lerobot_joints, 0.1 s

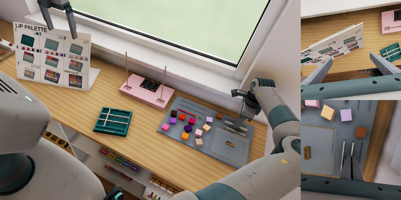R joints 87 42 -98 63 -88 80 -69, 735 -415 30, -1 0 -100, 100 0 -1, 3. L joints 116 58 -98 86 -77 105 -151, 605 457 317, 0 0 -100, 0 -100 0, 128. Torso joints 659. Base. Camera 42 -243 813, 60 26 -76, 45 -89 6
{"right_j1.pos": 86.8, "right_j2.pos": 41.9, "right_j3.pos": -98.0, "right_j4.pos": 62.8, "right_j5.pos": -87.6, "right_j6.pos": 79.9, "right_j7.pos": -68.9, "right_grip.pos": 2, "left_j1.pos": 116.1, "left_j2.pos": 57.8, "left_j3.pos": -97.7, "left_j4.pos": 86.0, "left_j5.pos": -77.2, "left_j6.pos": 105.3, "left_j7.pos": -151.0, "left_grip.pos": 100, "t1.pos": 659.0, "forward.pos": 0.0, "left.pos": 0.0, "turn_left.pos": 0.0}

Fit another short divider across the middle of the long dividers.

{"right_j1.pos": 90.5, "right_j2.pos": 44.3, "right_j3.pos": -97.6, "right_j4.pos": 69.9, "right_j5.pos": -87.6, "right_j6.pos": 83.1, "right_j7.pos": -62.3, "right_grip.pos": 0, "left_j1.pos": 116.1, "left_j2.pos": 57.9, "left_j3.pos": -97.6, "left_j4.pos": 86.1, "left_j5.pos": -77.2, "left_j6.pos": 105.3, "left_j7.pos": -151.0, "left_grip.pos": 100, "t1.pos": 659.2, "forward.pos": 0.1, "left.pos": 0.0, "turn_left.pos": 0.0}
